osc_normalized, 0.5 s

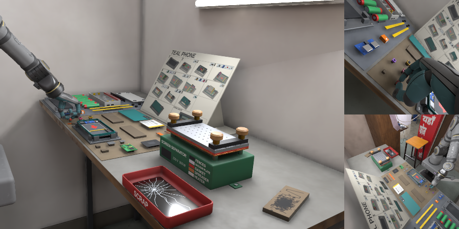R 405 193 7, 0 0 -100, 100 -1 0, 0, tips 15 30 90, 15 47 91, 6 37 60. Base. Camera 98 -946 353, 53 80 -26, 84 -54 4

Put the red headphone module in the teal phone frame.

[0.002, 0.001, 0.093, 0.000, 0.000, 0.000, 1.00, 0.000, 0.000, 0.000, 0.000, 0.000, 0.000, 0.000, 0.000, 0.000, 0.000, 0.000, 0.000]
